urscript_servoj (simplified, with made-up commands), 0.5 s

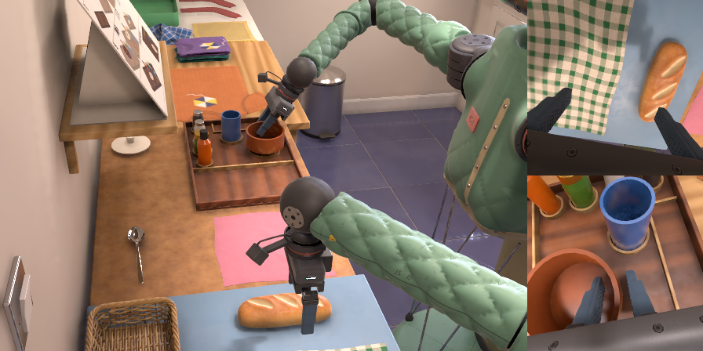R joints 83 82 -93 135 53 -63 59, 628 -387 58, 57 3 -82, 6 -100 0, 30. L joints 89 71 -81 115 93 -97 44, 667 428 162, 0 0 -100, 0 -100 0, 110. Torso joints 576. Base. Camera 850 1158 915, -13 -83 -55, -99 14 2
right: servoj([1.4468, 1.4292, -1.6174, 2.3639, 0.9166, -1.1077, 1.0374])
right: rq_move(186)
left: servoj([1.5526, 1.2467, -1.4116, 2.0073, 1.6231, -1.6985, 0.7637])
left: rq_move(0)
set_torso([0.576])
set_base([0.000, 0.000, 0.0000])

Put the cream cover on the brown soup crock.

right: servoj([1.4723, 1.4340, -1.5832, 2.3686, 0.9747, -1.1380, 1.0125])
set_base([0.000, 0.000, -0.0001])
